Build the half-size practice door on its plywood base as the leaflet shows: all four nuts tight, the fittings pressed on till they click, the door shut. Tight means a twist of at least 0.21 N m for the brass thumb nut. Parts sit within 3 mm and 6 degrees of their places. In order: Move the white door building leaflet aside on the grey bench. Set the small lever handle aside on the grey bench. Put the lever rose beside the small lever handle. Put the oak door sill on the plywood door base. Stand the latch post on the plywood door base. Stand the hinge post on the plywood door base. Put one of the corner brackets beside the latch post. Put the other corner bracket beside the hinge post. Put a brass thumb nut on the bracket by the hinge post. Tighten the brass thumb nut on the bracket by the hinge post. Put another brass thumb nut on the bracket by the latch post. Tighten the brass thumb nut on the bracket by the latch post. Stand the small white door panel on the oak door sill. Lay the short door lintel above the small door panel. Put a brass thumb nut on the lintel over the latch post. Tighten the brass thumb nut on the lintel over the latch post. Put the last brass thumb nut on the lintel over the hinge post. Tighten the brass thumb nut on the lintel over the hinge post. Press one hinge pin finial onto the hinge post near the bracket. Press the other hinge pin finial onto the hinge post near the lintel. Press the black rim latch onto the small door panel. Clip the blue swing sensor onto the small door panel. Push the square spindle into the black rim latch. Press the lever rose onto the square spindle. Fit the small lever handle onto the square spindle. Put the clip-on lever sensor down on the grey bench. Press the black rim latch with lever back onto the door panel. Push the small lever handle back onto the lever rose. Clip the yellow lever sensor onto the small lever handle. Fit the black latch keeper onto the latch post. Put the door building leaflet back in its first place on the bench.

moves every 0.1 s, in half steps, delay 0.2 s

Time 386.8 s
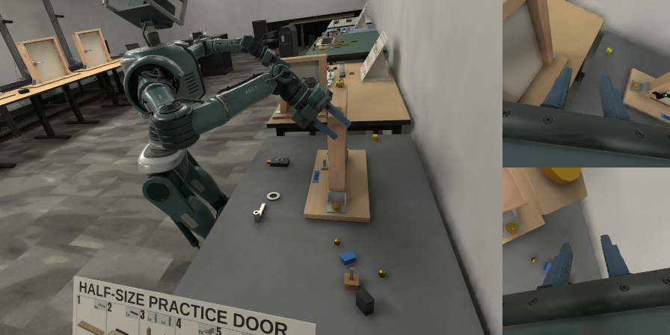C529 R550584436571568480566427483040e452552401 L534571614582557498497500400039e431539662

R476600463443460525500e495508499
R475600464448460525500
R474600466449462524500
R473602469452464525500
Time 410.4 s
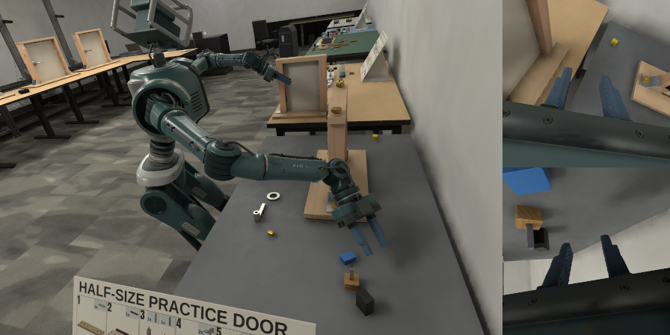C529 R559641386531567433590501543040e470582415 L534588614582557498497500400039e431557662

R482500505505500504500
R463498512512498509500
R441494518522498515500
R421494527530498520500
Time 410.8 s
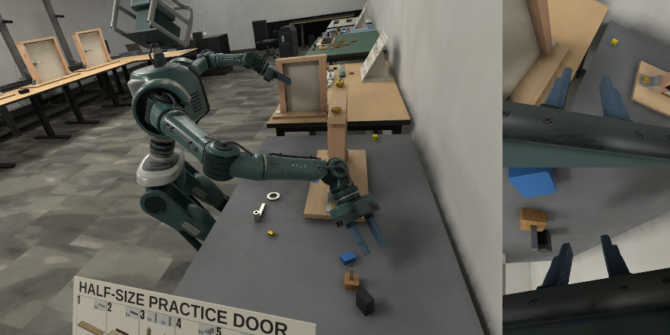C529 R557641388530570435590501543040e470581414 L534588614582557498497500400039e431557662

R404492534534496524500
R395490537538494527500
R391488539544494528500
R389490543544494528500
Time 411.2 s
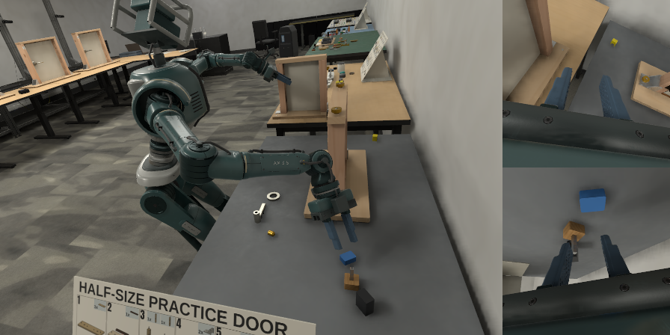C529 R539640394520586453589504546040e458576405 L534588614582557498497500400039e431557662

R390490549544494528500
R394492556545494527500
R402502567548494528500
R416510578549494525500
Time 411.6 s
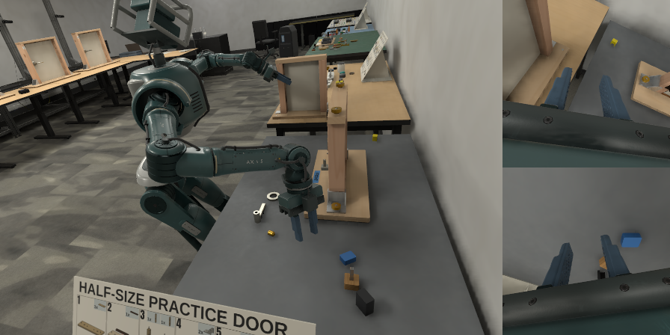C529 R515637403504598483585506552040e443569398 L534588614582557498497500400039e431557662

R435516581542494522500
R455518574536496519500
R471516558529496514500
R483512539518498508500
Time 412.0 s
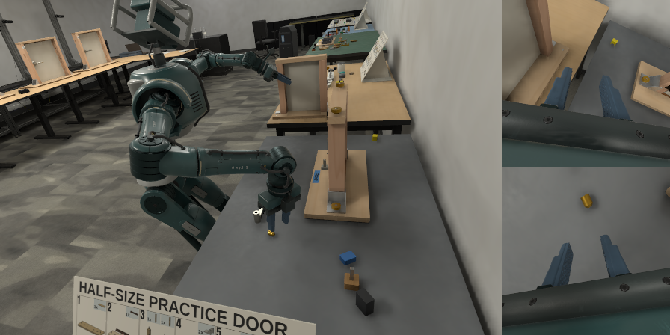C529 R499640419487598514582503558040e436565396 L534588614582557498497500400039e431557662

R491506521509500504500
hold
hold
hold
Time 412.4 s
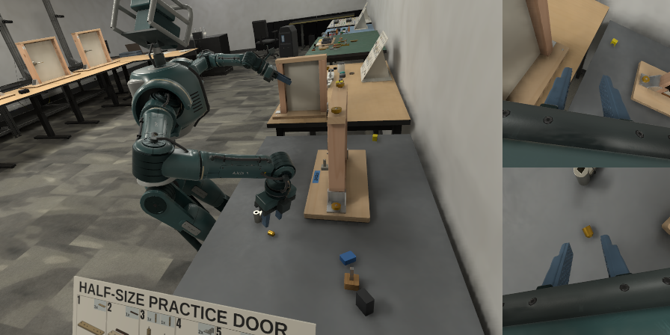C529 R496642427482595525581500559040e436566396 L534588614582557498497500400039e431557662

R499512503500488500500
R499526505500476500500
R496538509500470500500
R496544509500468500500
R496544509500478500500
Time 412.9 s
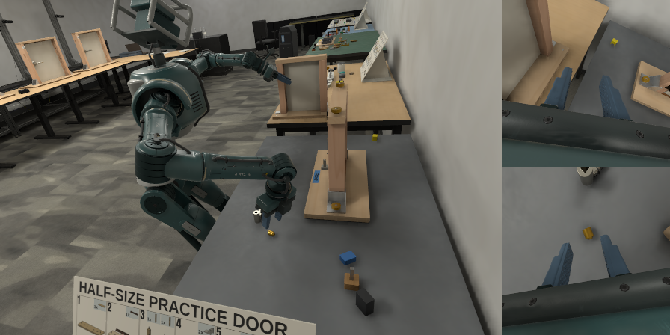C529 R496644427480595523575500566040e438568397 L534588614582557498497500400039e431557662

R497540506
R496534505
R497526502e508502502
R497514502
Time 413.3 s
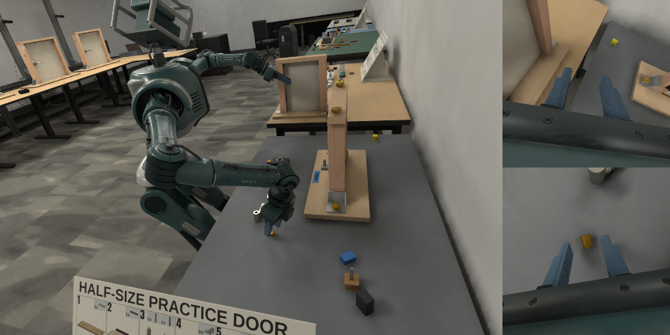C529 R495654429476595520564500577040e442572398 L534588614582557498497500400039e431557662

hold
hold
hold
R502500499500500500460
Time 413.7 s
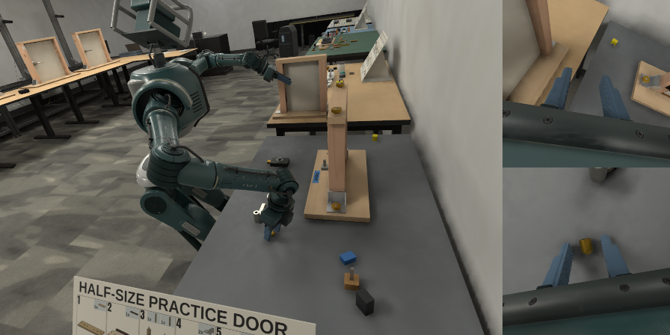C529 R494657429476595520564500577040e443572398 L534588614582557498497500400039e431557662

hold
hold
hold
hold
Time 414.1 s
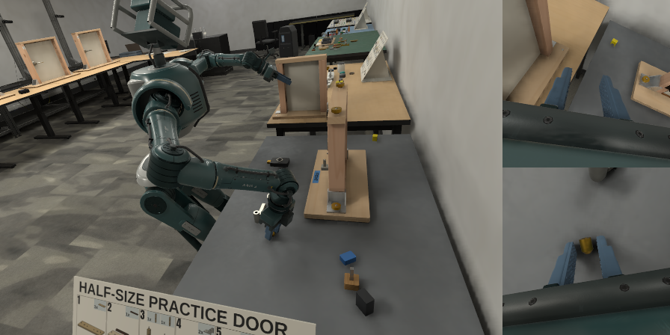C529 R494657429476595520564500577025e443572398 L534588614582557498497500400039e431557662

hold
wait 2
R500484500
R500466500
R500448500
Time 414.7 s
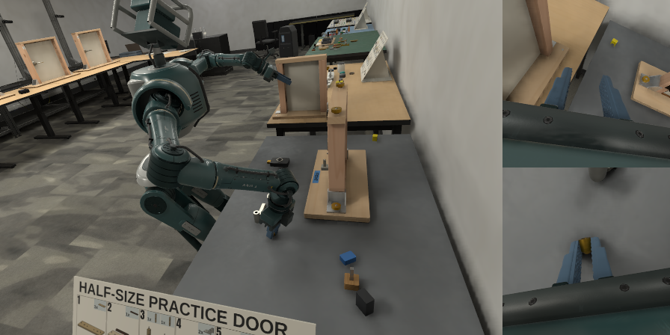C529 R494657429476595520564500577015e443572398 L534588614582557498497500400039e431557662

R500440500
R501448502
R500464500
R500482500
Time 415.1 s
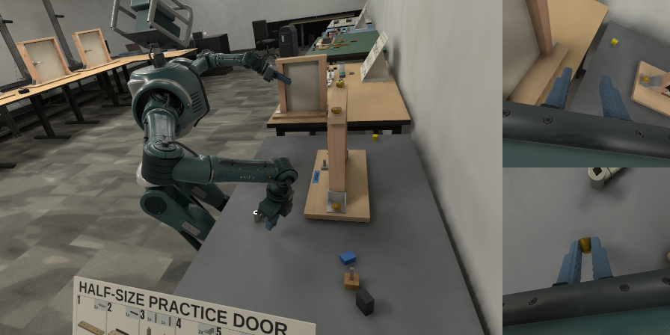C529 R494647429476595520564500577015e440569397 L534588614582557498497500400039e431557662

hold
R500498500
hold
B499500501
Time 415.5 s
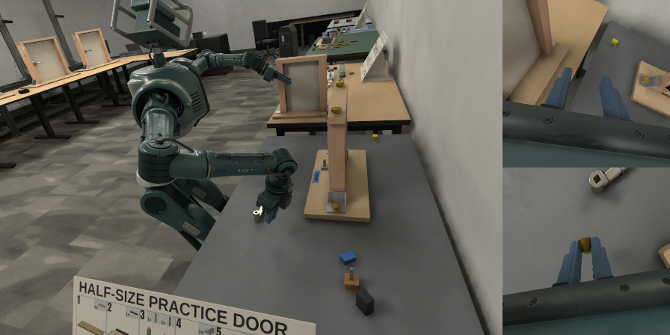C529 R494642429476595520564500577015e439568397 L534588614582557498497500400039e431557662

B494501509
B483501524
B471501542
B462501555
B456501563
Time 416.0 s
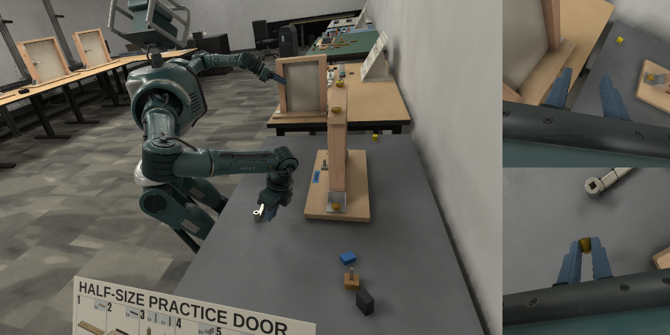C529 R495642434475595519561500580015e440568398 L526588620582557502502500400039e424557663

B454501566
R500500500 B457501563
B463501555
B471501542
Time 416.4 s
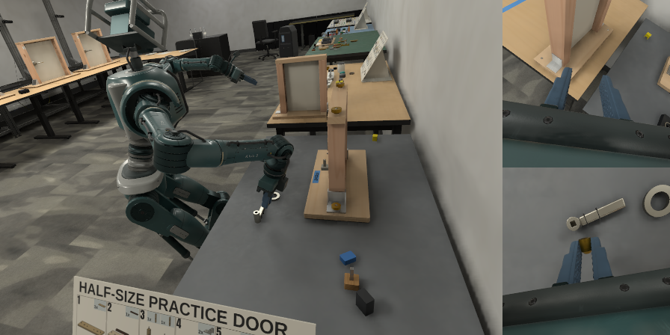C529 R492642451472595514544500590015e445568405 L487588639580557517521500402039e381557663

B482500526
B494500510
hold
hold
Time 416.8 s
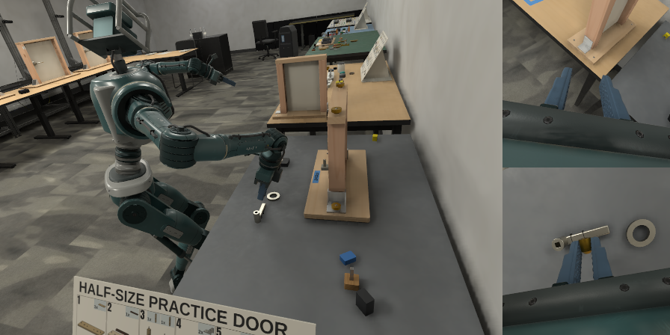C529 R489642460471595511534500594015e448568410 L463588647578557526531500405039e351557658

hold
hold
hold
R510492510499500492500
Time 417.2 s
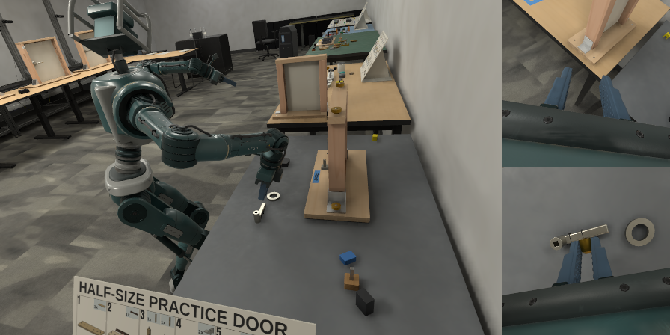C529 R489642460471595511535500594015e448568411 L464588647578557526531500405039e351557658

R523482524495500485500
R537470540492498475500
R550462552490498467500
R559452561489498459500
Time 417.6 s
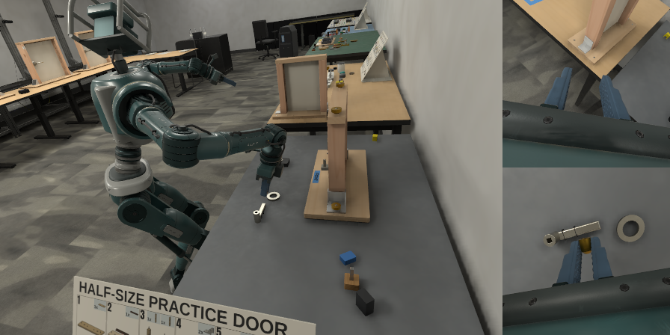C529 R493640463478597508535500594015e449568411 L464588647578557526531500405039e351557658

R567446568486498454500
R569442571486498452500
R570440573486498452500
R569440571486498452500
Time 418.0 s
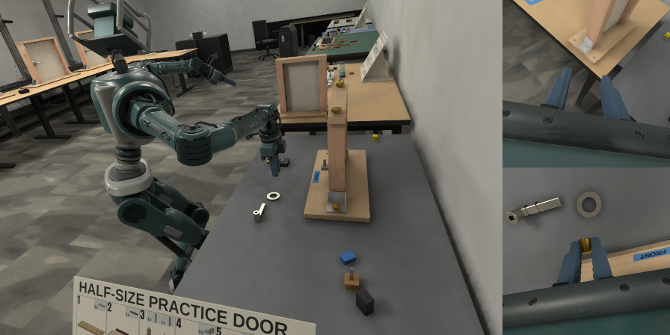C529 R506629477509600499533498595015e455570416 L464588647578557526531500405039e351557658

R569440571486498452500e556502565
R567438572484500454500
R567436572484500452500
R565436572484498452500
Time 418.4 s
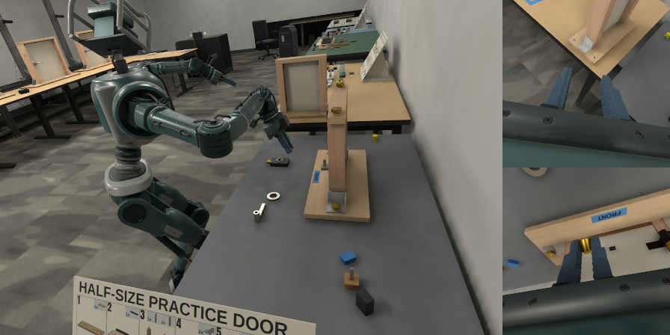C529 R520616492543589488531497595015e467572427 L464588647578557526531500405039e351557658

R565436572484498452500
R565434572484498452500
R563434572484498452500
R563434572484498454500
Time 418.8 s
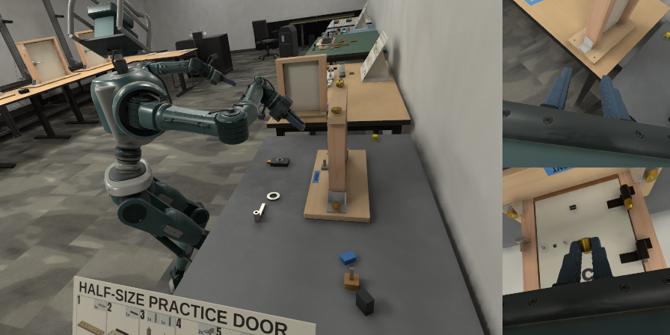C529 R535602508571567479530498595015e477571445 L464588647578557526531500405039e351557658

R563438568484498456500
R561460546488498466500
R557484523492498477500
R545504504
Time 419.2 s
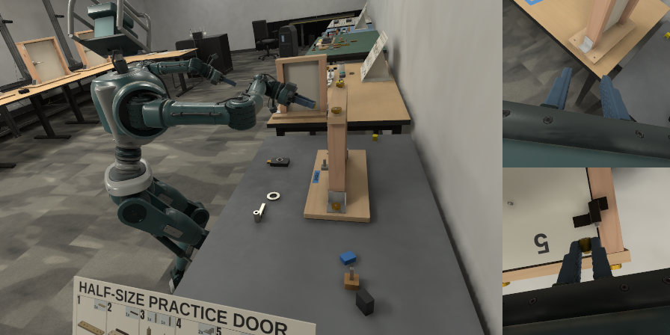C529 R548588523589538473529500596015e483569463 L464588647578557526531500405039e351557658

R534512496
R519512493500500500500
hold
hold
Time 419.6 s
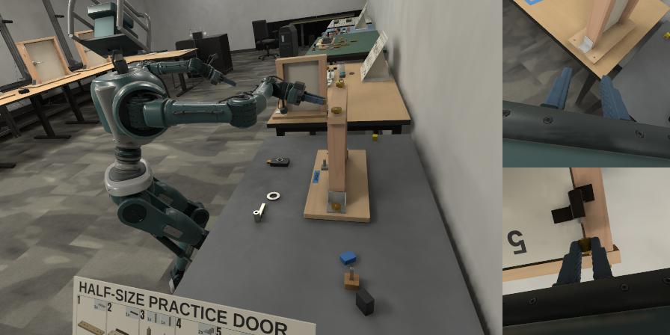C529 R557588524591531473529500596015e483569468 L464588647578557526531500405039e351557658

hold
R509504494
R517508491502500502500
R517512491
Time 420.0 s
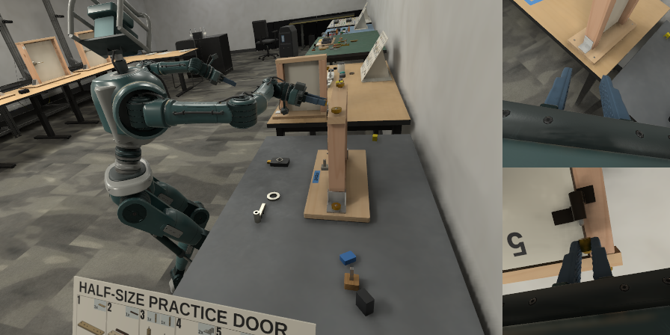C529 R557588524591531473529500596015e483570467 L464588647578557526531500405039e351557658

R509512494
R504508497
hold
hold
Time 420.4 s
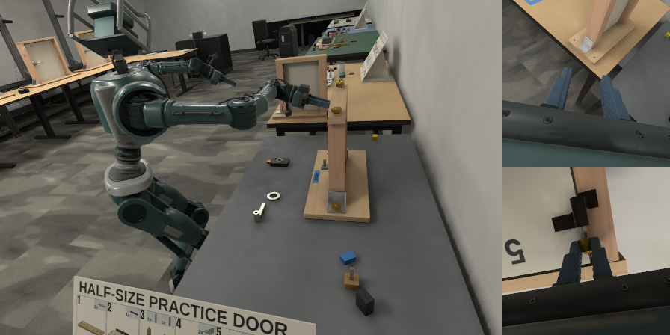C529 R560591522591532473529499596015e483571467 L464588647578557526531500405039e351557658

hold
R500504502
R500510502
R500512502
R500510500
R500506500
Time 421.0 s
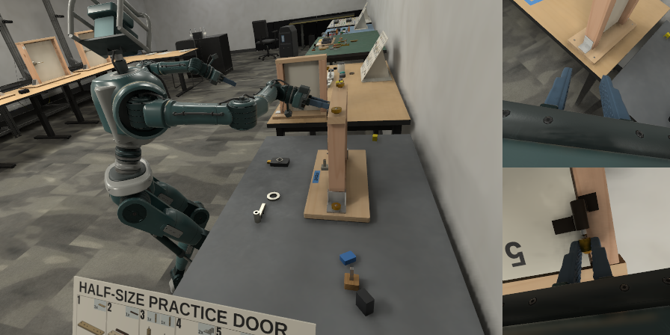C529 R560592522591532473529499596015e483571467 L464588647578557526531500405039e351557658

hold
hold
hold
R500508500
R502514500
